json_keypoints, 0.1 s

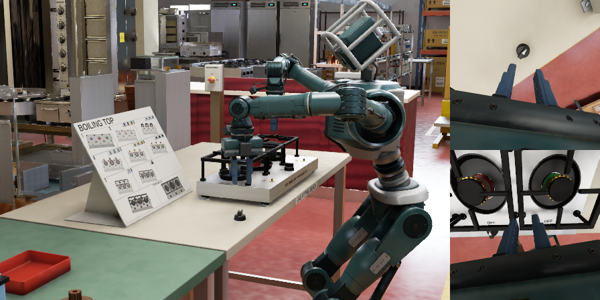R 325 -144 1010, 0 0 -100, -25 -97 0, 23. L 479 389 939, -1 0 -100, -98 -20 1, 31. Base. Camera 603 2192 1362, -4 -98 -18, -100 4 0
{"right": {"points": [325.1, -143.9, 1129.8, 330.5, -123.0, 1009.8, 319.6, -164.6, 1009.8]}, "left": {"points": [479.7, 388.2, 1058.6, 453.8, 383.6, 938.8, 503.4, 393.8, 938.4]}, "base": [0.0, 0.0, 0.000]}

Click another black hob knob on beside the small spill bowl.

{"right": {"points": [340.9, -197.5, 1130.8, 344.8, -177.3, 1010.7, 336.9, -219.6, 1011.0]}, "left": {"points": [480.3, 389.0, 1020.6, 455.4, 393.1, 900.6, 505.6, 386.1, 900.6]}, "base": [0.0, 0.2, 0.000]}
